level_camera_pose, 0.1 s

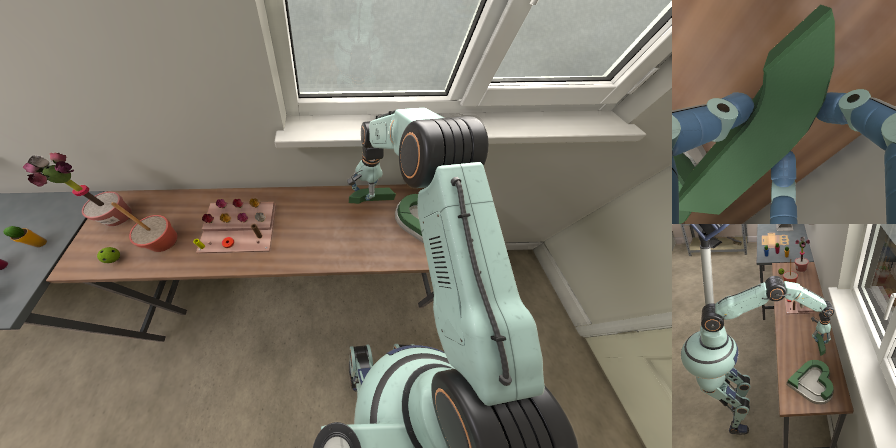R 115 668 574, 0 100 -2, -22 2 98, 43, tips 0 -30 146, 26 15 146, -24 14 146. Base. Camera 763, 0 85 53, 100 0 0
R529667393500600498478502598043t500500500i500500500m500500500 B500500500

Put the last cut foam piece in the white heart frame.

R529667393500600499479501598027t500504499i495497499m503498499
